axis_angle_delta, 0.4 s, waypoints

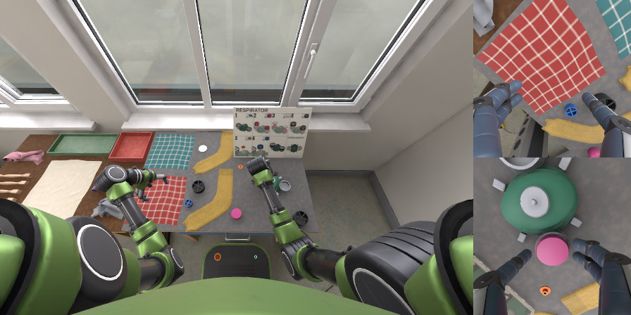R 508 -121 807, 0 -1 -100, -88 47 0, 63, tips 0 -40 145, 12 40 147, -12 39 147. L 402 381 885, 0 0 -100, 71 -71 0, 93, tips 0 56 145, 12 -54 146, -12 -54 146. Base. Head 0 57. Camera 102 1 1633, 54 0 -84, 0 -100 0

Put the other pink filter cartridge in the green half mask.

right position: -0.1 0.1 0.8; rotation: 0.35 0.92 -0.16 0.3; gripper: 6.6; thumb: 0.0 -0.1 0.0; index: 0.0 0.2 0.0; middle: 0.0 0.2 0.0
left position: 0.0 0.0 0.0; rotation: -0.23 -0.05 -0.97 0.2; gripper: 9.3; thumb: 0.0 0.0 0.0; index: 0.0 0.0 0.0; middle: 0.0 0.0 0.0
base: 0.0 0.0 0.0
